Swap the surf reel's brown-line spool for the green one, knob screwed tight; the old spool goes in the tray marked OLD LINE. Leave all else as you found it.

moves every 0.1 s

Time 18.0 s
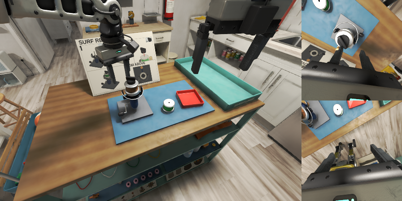C544 R540538311500600499599500512110e603509288 L470569347501600500424501435051e429501289 E493544

L503499473
L517499475
L525500487
L527500505
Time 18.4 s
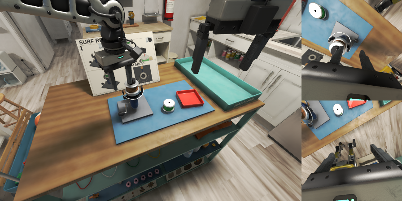C544 R540538311500600500599500512110e603509288 L475569338500600500423500436050e428497287 E493544

L518500519
L503500526500501499500
L487500525
L476500519
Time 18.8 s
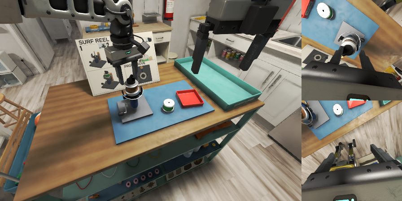C544 R540538311500600500599500512110e603509288 L478569347501600499422500437051e434502290 E493544

L473500505
L477500487
L488500476e480483487
L505499472500501501500e491483489
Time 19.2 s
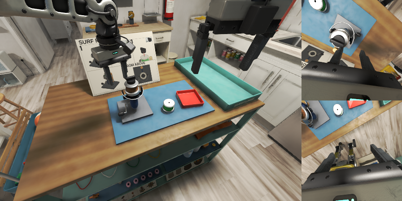C544 R540538311500600499599500512110e603509288 L469569344501600500423501437051e426499287 E493544

L520499478
L527500491
L524500506
L516500519
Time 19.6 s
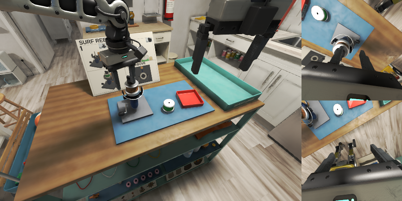C544 R540538311500600500599500512110e603509288 L478569339499600500422500437050e431497288 E493544

L503500527
L488500527
L476500517501501500500
L471500501
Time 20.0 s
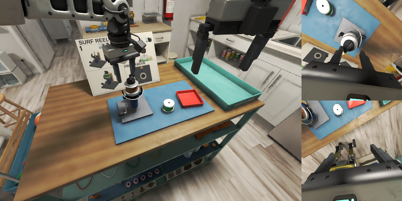C544 R540538311500600499599500512110e603509288 L475569349500600500422500438051e433502290 E493544

L478500485
L492499475500500500500
L509499473
L521500478
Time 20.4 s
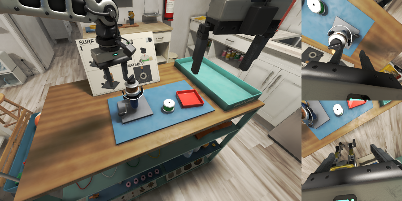C544 R540538311500600499599500512110e603509288 L471569341500600501422500438051e425498286 E493544

L526500484499501500500
L525499491
L521500502
L517500517
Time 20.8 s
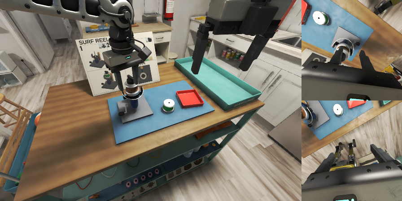C544 R540538311500600499599500512110e603509288 L481569337500600500421500439051e431497288 E493544

L508500526
L495501528
L489501521
L493500510
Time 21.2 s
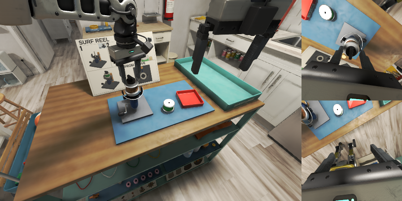C544 R540538311500600499599500512110e603509288 L481569347500600499421500439051e437503291 E493544

hold
hold
hold
L499500500500500500460
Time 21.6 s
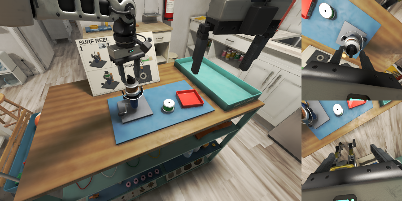C544 R540538311500600500599500512110e603509288 L480569348500600500421500439051e437503291 E493544

L499500500500500500460
L500500500500500500461
hold
hold
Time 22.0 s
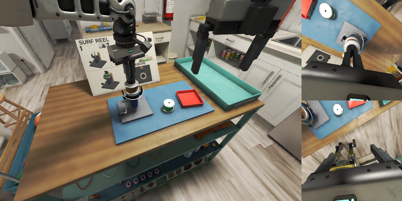C544 R540538311500600499599500512110e603509288 L480569348500600500421500439009e437503291 E493544

hold
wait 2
L499500500500478500500
L499500500500456500500e506492497
L499500500500446500500
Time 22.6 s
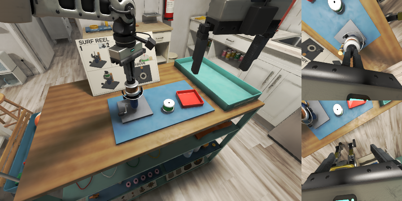C544 R540538311500600499599500512110e603509288 L480569348500600500452500412009e438501291 E493544

L499500500500444500500e503497499
L499500500500444500500
L499499500500444500500
L499498500500445500500
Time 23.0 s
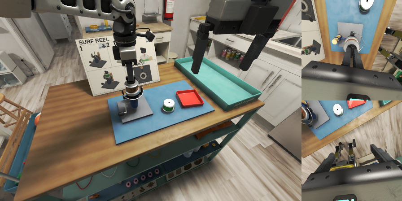C544 R540538311500600499599500512110e603509288 L480569348500600500533500406009e440499290 E493544

L499497500500450500500
L499497500500469500500
L500499500500489500500
hold
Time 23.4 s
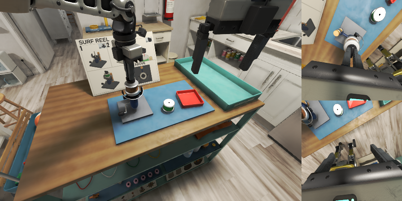C544 R540538311500600499599500512110e603509288 L480568348500600500566500425009e441498289 E493544

hold
L500492499
R498501501501500500497 L499484499
R490504506e493491502 L494481497
